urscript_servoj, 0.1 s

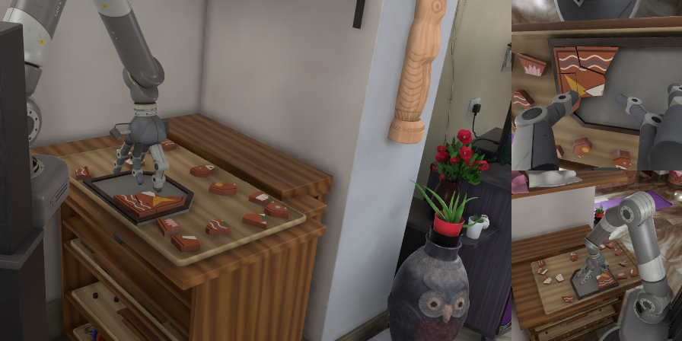R joints 24 22 -5 127 -23 41 -71, 386 -231 70, -14 -10 -99, 74 65 -17, 65, tips 0 -45 176, 30 120 161, 0 43 178, -30 120 161. Torso joints 710. Base. Camera -999 -486 706, 92 -2 -38, 3 -99 10
servoj([0.4238, 0.3837, -0.0938, 2.2224, -0.3957, 0.7163, -1.2431])
rq_move(147)
set_thumb([0.000, -0.045, 0.176])
set_index([0.030, 0.120, 0.161])
set_middle([0.000, 0.043, 0.178])
set_ring([-0.030, 0.120, 0.161])
set_torso([0.710])
set_base([0.000, 0.000, 0.0000])

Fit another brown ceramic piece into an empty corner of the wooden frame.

servoj([0.4193, 0.4528, -0.0533, 2.0859, -0.3718, 0.7898, -1.2810])
rq_move(145)
set_index([0.030, 0.124, 0.157])
set_middle([0.000, 0.044, 0.178])
set_ring([-0.030, 0.124, 0.157])
set_base([0.000, 0.000, 0.0001])
